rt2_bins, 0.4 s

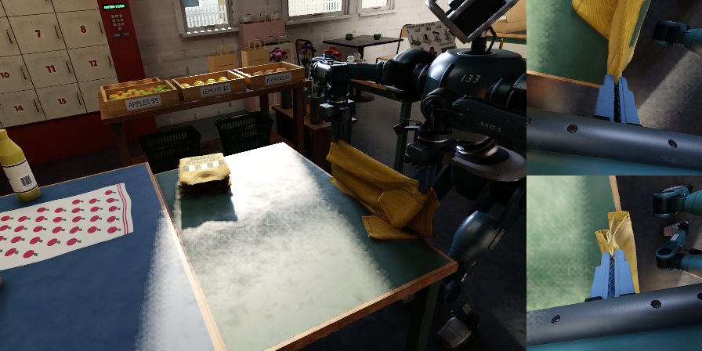R 386 -183 169, 0 -1 -100, -100 0 0, 4. L 392 190 168, 0 0 -100, -100 0 0, 4. Base. Camera 1036 695 618, -35 -81 -47, -90 43 -7

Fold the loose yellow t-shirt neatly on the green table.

0 139 127 112 130 133 128 255 139 130 113 127 132 128 255 128 128 128
